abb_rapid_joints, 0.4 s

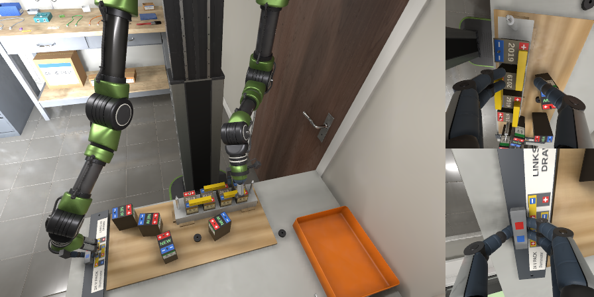R joints 36 22 39 -31 -48 -108, 458 -515 25, 0 20 -98, -1 98 20, 15, tips 0 -16 144, 12 16 147, -12 16 146. L joints -34 -9 103 -22 -64 -141, 406 40 169, -5 0 -100, 100 1 -5, 46, tips 0 32 145, 12 -31 146, -12 -31 147. Torso joints 844. Base. Camera 852 -163 901, -65 21 -73, 27 96 4
T_ROB_R: MoveAbsJ [35.5,22.4,39.3,-31.2,-48.3,-107.5], vmax, fine, tool0;
T_ROB_R: g_MoveTo 14.7;
T_ROB_R: Set_thumb [0.0,-16.0,143.8];
T_ROB_R: Set_index [11.5,15.9,146.5];
T_ROB_R: Set_middle [-11.5,15.8,146.4];
T_ROB_L: MoveAbsJ [-34.1,-9.3,103.2,-22.4,-63.6,-140.9], vmax, fine, tool0;
T_ROB_L: g_MoveTo 46.3;
T_ROB_L: Set_thumb [0.0,32.2,145.4];
T_ROB_L: Set_index [11.5,-31.2,146.5];
T_ROB_L: Set_middle [-11.5,-31.2,146.6];
Set_torso [844.2];
Set_base [0.0,0.0,0.0];

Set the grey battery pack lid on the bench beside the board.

T_ROB_R: MoveAbsJ [35.4,22.4,39.1,-31.4,-48.1,-107.3], vmax, fine, tool0;
T_ROB_R: g_MoveTo 0.0;
T_ROB_R: Set_thumb [0.0,20.0,121.8];
T_ROB_R: Set_index [11.5,-19.0,126.7];
T_ROB_R: Set_middle [-11.5,-18.0,126.6];
T_ROB_L: MoveAbsJ [-33.8,-9.2,103.0,-22.3,-63.5,-141.1], vmax, fine, tool0;
T_ROB_L: g_MoveTo 46.5;
T_ROB_L: Set_thumb [0.0,32.4,144.9];
T_ROB_L: Set_index [11.5,-31.3,146.0];
T_ROB_L: Set_middle [-11.5,-31.6,146.1];
Set_base [0.2,0.0,0.0];
